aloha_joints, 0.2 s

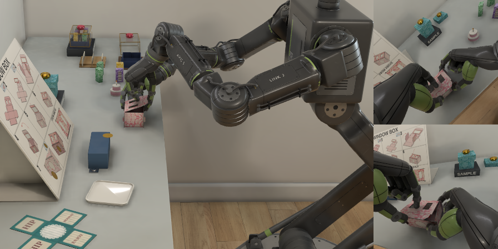R joints 42 33 -49 101 43 -45 73, 561 -31 857, 9 76 -64, 100 -9 4, 31, tips 15 21 124, 15 89 125, 6 45 63, -10 43 56, -22 42 51. L joints 69 17 -59 90 50 -88 47, 545 9 902, -15 -7 -99, -96 25 13, 11, tips 15 -28 124, 15 -65 125, 6 -44 74, -10 -40 66, -21 -39 60. Torso joints 341. Base. Camera 570 1713 1576, -8 -91 -41, -100 8 4
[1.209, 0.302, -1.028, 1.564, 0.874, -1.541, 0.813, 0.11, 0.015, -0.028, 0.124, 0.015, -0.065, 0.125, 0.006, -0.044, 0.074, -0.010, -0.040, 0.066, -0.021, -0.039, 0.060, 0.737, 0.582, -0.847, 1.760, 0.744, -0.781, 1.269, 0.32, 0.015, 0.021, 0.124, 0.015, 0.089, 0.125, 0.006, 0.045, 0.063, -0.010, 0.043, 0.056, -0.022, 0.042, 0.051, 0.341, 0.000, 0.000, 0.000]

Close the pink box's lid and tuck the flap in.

[1.173, 0.355, -1.059, 1.697, 0.747, -1.472, 0.875, 0.10, 0.015, -0.029, 0.125, 0.015, -0.065, 0.125, 0.006, -0.044, 0.074, -0.010, -0.040, 0.066, -0.021, -0.039, 0.059, 0.736, 0.582, -0.847, 1.760, 0.743, -0.779, 1.268, 0.17, 0.015, 0.030, 0.123, 0.015, 0.079, 0.126, 0.006, 0.045, 0.063, -0.010, 0.043, 0.055, -0.022, 0.042, 0.051, 0.341, 0.000, 0.000, 0.000]
